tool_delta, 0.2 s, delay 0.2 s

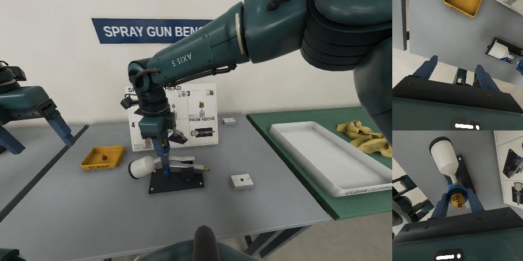R -103 279 295, 0 100 0, 9 0 100, 44. L -345 200 220, 0 100 0, 97 0 24, 91. Base. Camera 457, 0 59 80, 100 0 0

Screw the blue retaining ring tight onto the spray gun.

R499500500500500500510 L500501500 B500500500
